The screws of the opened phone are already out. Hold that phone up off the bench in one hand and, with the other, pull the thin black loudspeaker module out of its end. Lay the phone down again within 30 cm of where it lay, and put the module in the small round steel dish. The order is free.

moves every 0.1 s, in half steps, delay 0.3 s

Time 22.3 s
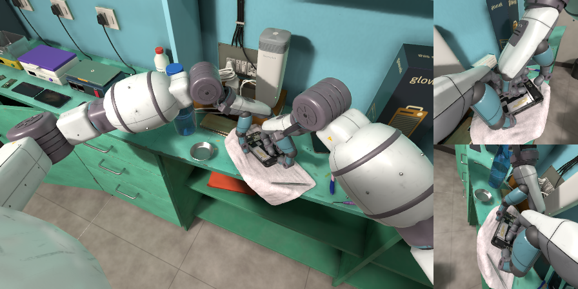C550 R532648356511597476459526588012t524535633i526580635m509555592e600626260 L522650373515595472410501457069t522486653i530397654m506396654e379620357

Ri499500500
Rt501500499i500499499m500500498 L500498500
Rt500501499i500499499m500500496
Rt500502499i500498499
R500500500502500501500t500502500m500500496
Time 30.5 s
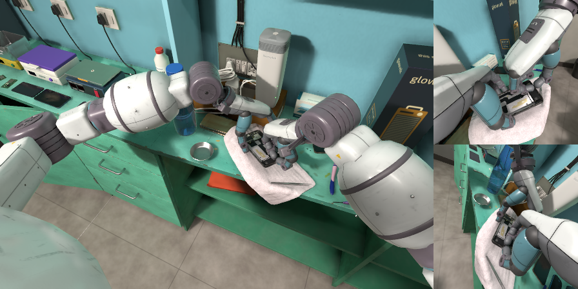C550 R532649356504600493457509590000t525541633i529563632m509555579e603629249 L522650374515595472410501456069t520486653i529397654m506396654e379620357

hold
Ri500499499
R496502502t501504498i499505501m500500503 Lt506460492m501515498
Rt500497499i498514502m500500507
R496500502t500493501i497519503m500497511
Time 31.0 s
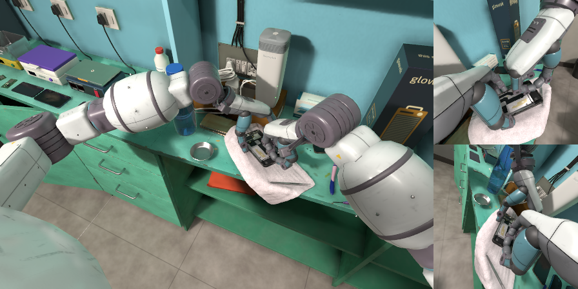C550 R532649356504600493457509590000t524543633i529561632m509555579e603629249 L522650374515595472410501456069t520486653i529397654m505396654e379620357

Rt500493500m500499510
R498500503493500496500t500495500m500500507
R497500505485500493500
R496498507482500491500t500499500i500501500
R497500505484500492500t500501500
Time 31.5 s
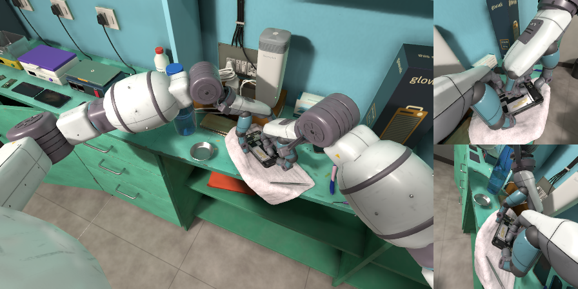C550 R531649356505600492457509590010t524536633i526580635m509553591e603629249 L522650373515595472410501457069t522486653i530397654m506396654e379620357

R498500503491500495500
R500502500t500501500i500498500
R501504498i500495500
hold
Ri501495500
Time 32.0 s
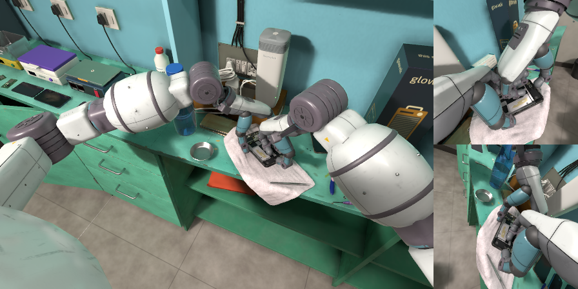C550 R531649357511598481458522588013t524534634i526581635m509554593e601627258 L522650373515595472410501457069t522486653i530397654m506396654e379620357

R500502500i501495500
Ri501495500
Ri500495500
Rt500500499i500495500
Rt500505498i500497498m500500499
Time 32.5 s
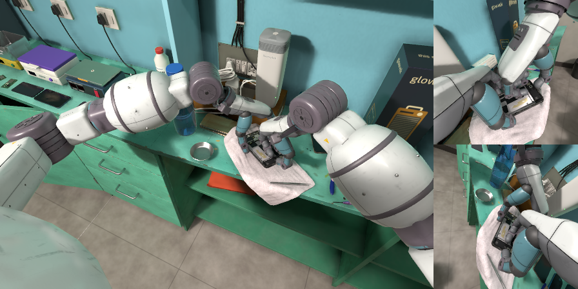C550 R531649356511598481458522588009t524534634i527572635m509554593e601627257 L522650373515595472410501457069t522486653i530397654m506396654e379620357

Rt501511495i502493495m500500496
R500500500t502517493i503488492
Rt502517492i503486491m500500496
Rt501518492i502484491m500500496
Rm500500496
Rm500500496
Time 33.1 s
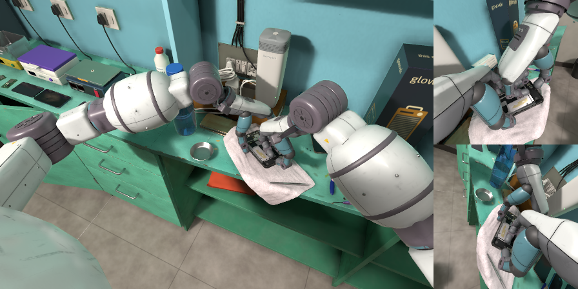C550 R531649357511598481458522588008t525535634i528572636m509554589e601627257 L522650373515595472410501457069t522486653i530397654m506396654e379620357

Rm500500496
R500500500502500501500m500500496
R500498500505500503500m500500496
R501498498508500503500m500501497
Ri503485492m500501498
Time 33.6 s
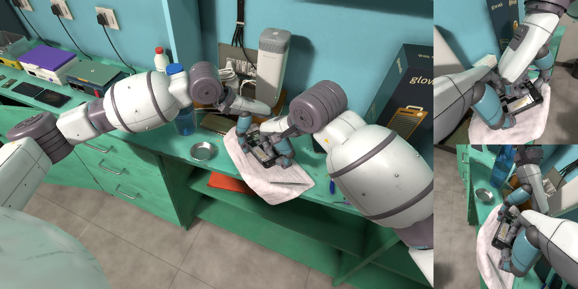C550 R531649357511598481458522588007t524535635i527571635m509554583e601627257 L522650373515595472410501457069t522486653i530397654m506396654e379620357

R500500500
R500500500
hold
hold
hold
